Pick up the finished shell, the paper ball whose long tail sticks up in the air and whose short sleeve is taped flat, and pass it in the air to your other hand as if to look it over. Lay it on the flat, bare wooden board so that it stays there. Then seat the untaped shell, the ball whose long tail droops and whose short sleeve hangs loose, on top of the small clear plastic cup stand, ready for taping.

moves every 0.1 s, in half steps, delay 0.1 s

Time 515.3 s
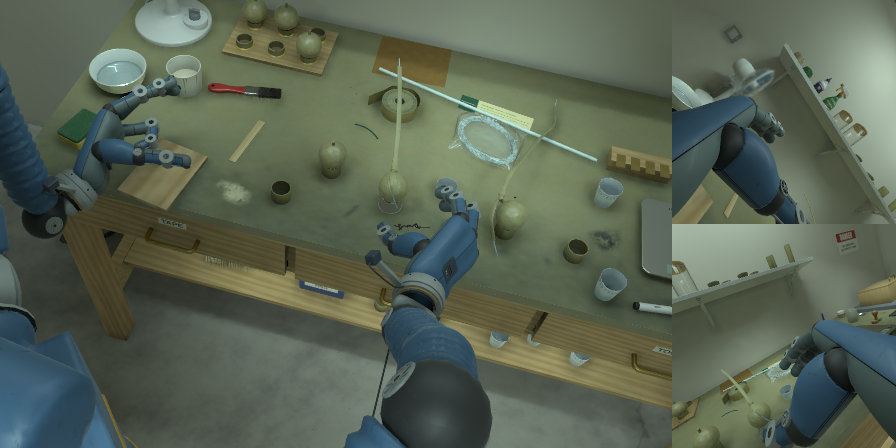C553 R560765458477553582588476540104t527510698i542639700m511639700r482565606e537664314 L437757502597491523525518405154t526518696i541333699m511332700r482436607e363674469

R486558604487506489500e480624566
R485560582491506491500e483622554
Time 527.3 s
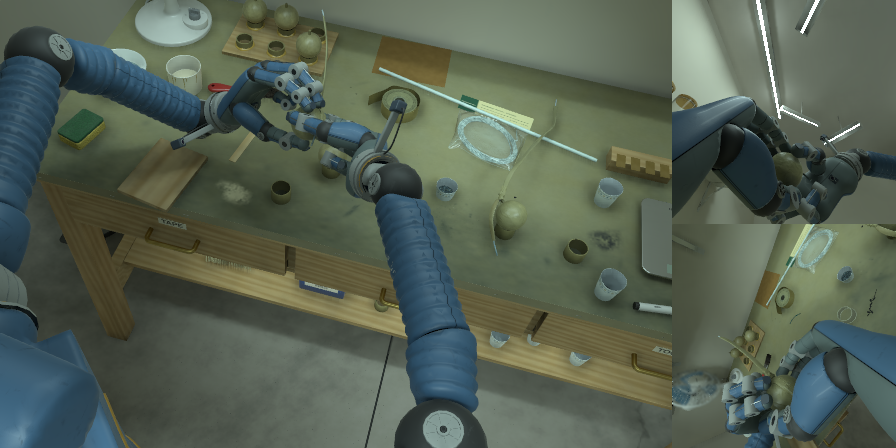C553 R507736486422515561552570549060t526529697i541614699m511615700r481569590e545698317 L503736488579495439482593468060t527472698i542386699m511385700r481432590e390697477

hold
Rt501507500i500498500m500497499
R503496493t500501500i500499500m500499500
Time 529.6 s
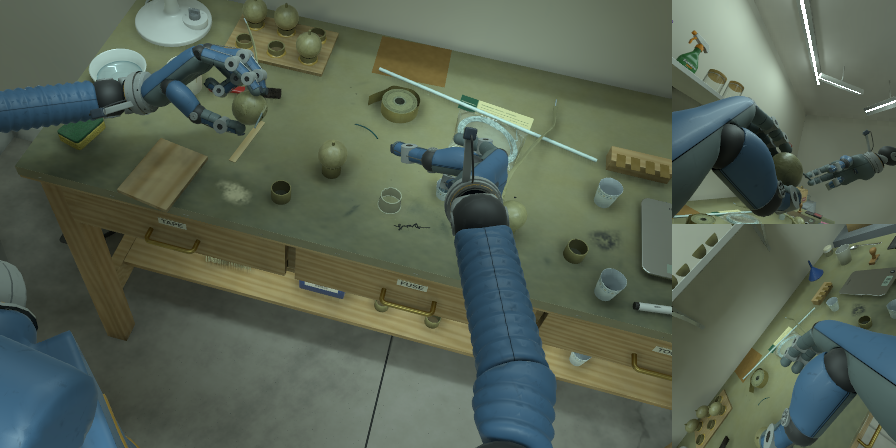C553 R566733470451545575587531538122t527501698i542648700m511648700r482564606e556677297 L473739500587519454456574448060t527472698i542386699m511385700r481432590e325723454

R625490471502518454500 L415492515485478537500
R611492476501518461500 L426492516487480532500e438452448
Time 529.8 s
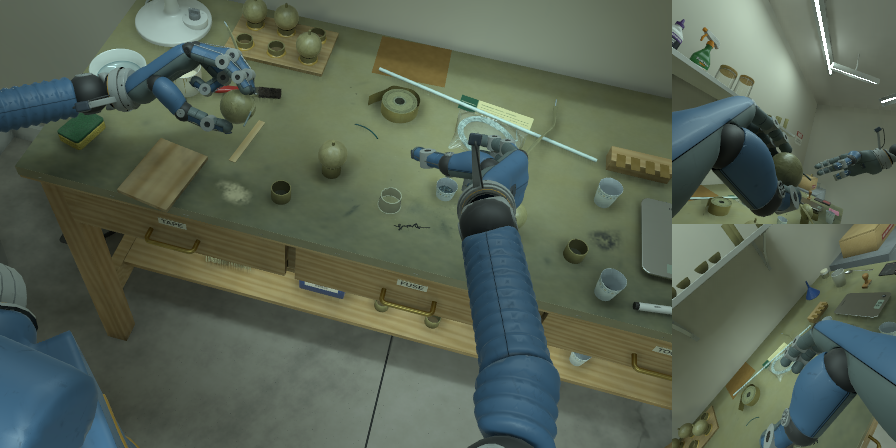C553 R577733468460550577592520535122t527501698i542648700m511648700r482564606e554673297 L467740502587526458452566442060t527472698i542386699m511385700r481432590e316724447

R594494479503516466500e475486530 L439494513490484526500e458436467
R583496484503514470500e479498530 L449494509491486523500e473426478
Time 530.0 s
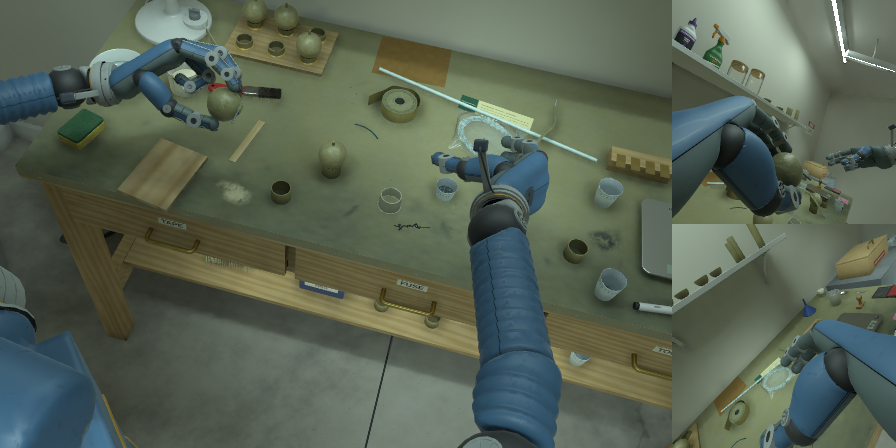C553 R586732466469553579595510531122t527501698i542648700m511648700r482564606e553669297 L461740503587533462450559437060t527472698i542386699m511385700r481432590e310721441

R578496486502514472500e491516524 L454496509492488521500e478420485
R574496484501514474500 L453494506492488521500e484416488
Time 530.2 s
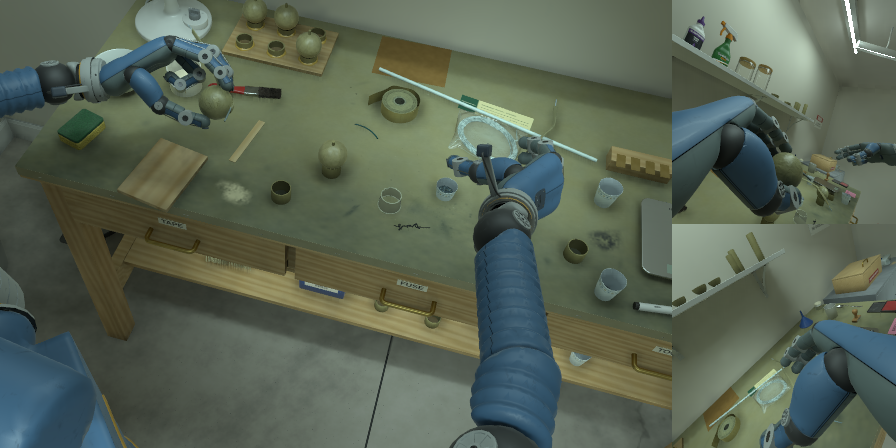C553 R593732466475555580596502528122t527501698i542648700m511648700r482564606e552668298 L457740504586537464449554434060t527472698i542386699m511385700r481432590e306715438

R572496483503514475500 L452496508491488523500e485410484
R572496483503512475500 L451494505491490523500e493404488
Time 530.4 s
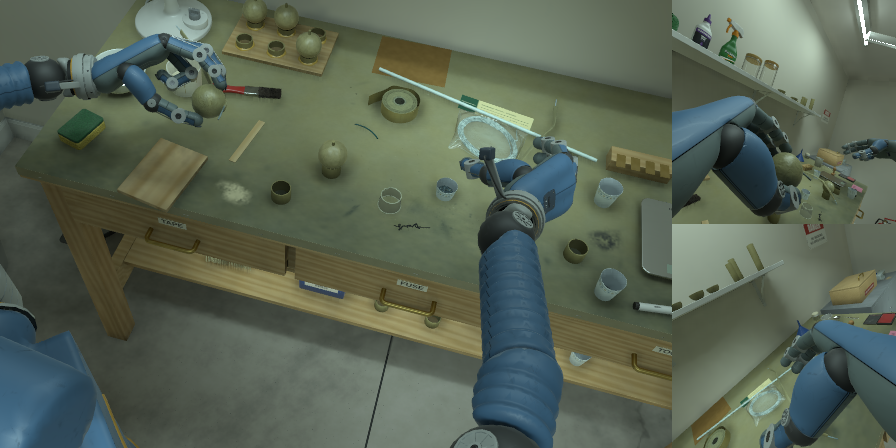C553 R599732465482556581597495525122t527501698i542648700m511648700r482564606e552669298 L453741505585541467448550431060t527472698i542386699m511385700r481432590e304709436

R569496484503512475500 L447496508491488524500e497402488
R564498486504510478500 L447496508490488526500e501396485
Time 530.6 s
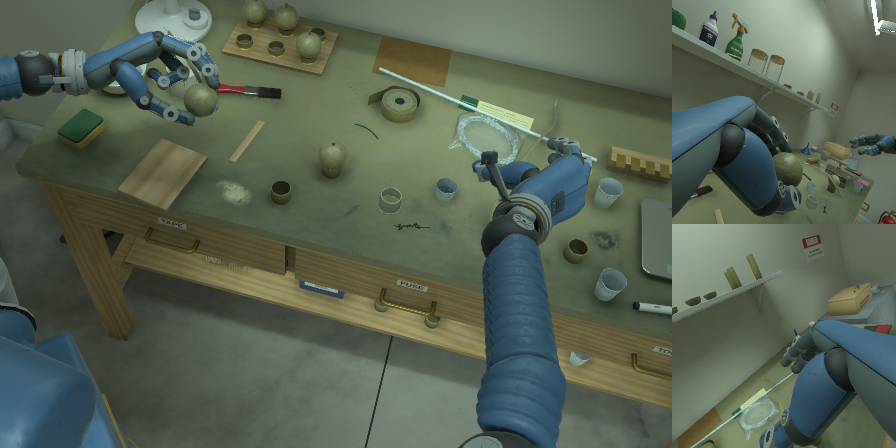C553 R605732464488557581597489522122t527501698i542648700m511648700r482564606e554672298 L449741506583546468448545428060t527472698i542386699m511385700r481432590e302702433

R557496487503510479500 L447496510490486526500e507392486
R550498488504508482500 L442496510489486528500
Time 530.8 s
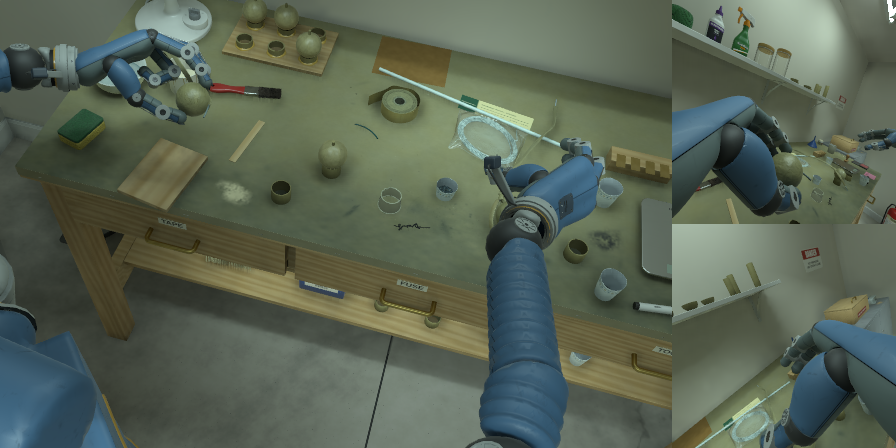C553 R611732464494557582596483520122t527501698i542648700m511648700r482564606e555675298 L445741507581551470447539424060t527472698i542386699m511385700r481432590e301693431

R541496489502506486500 L439496511490486531500
R531496490503506488500 L437496512489484532500
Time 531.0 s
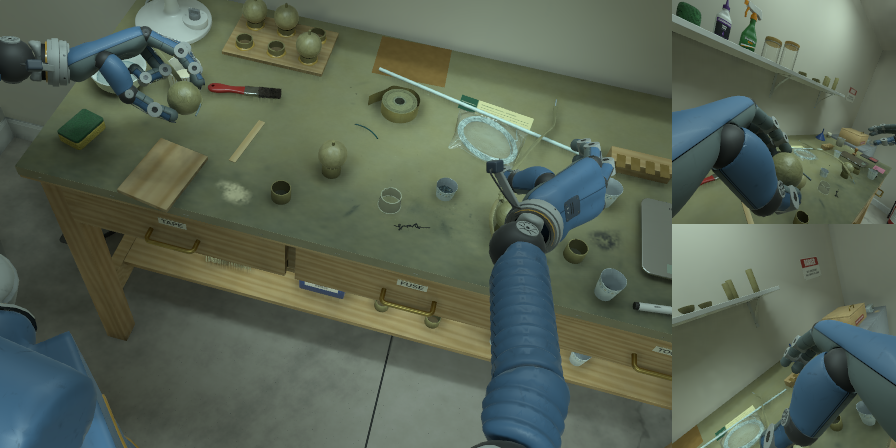C553 R615732463498557582596478518122t527501698i542648700m511648700r482564606e555677298 L441742508578555471448532421060t527472698i542386699m511385700r481432590e301685429

L434496513488482534500
R507498495 L436496514488482534500e555360486
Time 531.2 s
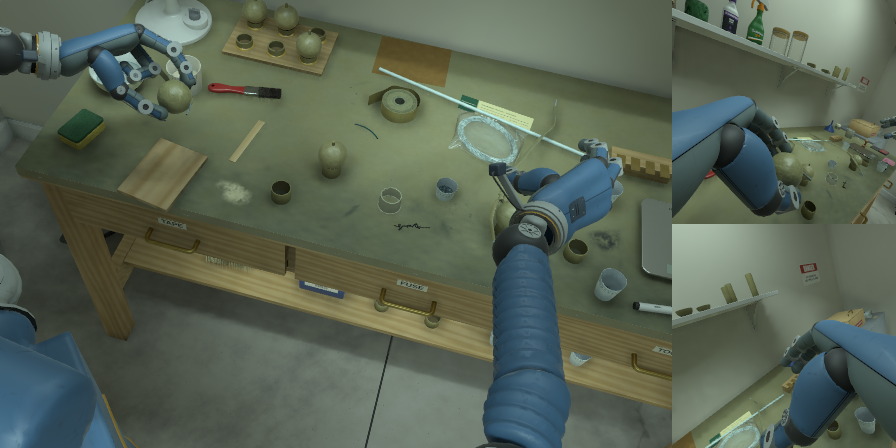C553 R618732463500556583595475517122t527501698i542648700m511648700r482564606e556679298 L435742510574561472449525418060t527472698i542386699m511385700r481432590e302675426

L440496514487484532500e568362493
L449496509490488526500e574378502
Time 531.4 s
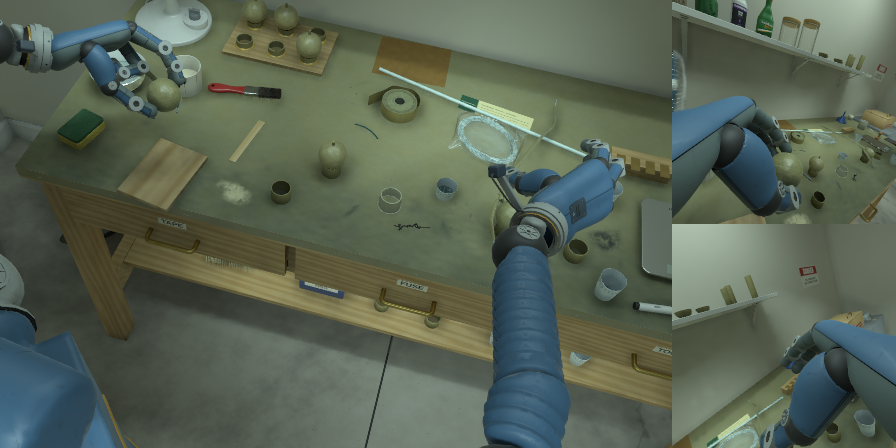C553 R618732463502556583595474516122t527501698i542648700m511648700r482564606e556680297 L430743511570567474451518415060t527472698i542386699m511385700r481432590e305664424

L461496508492490521500e566404505
L471496504495492515500e554432508
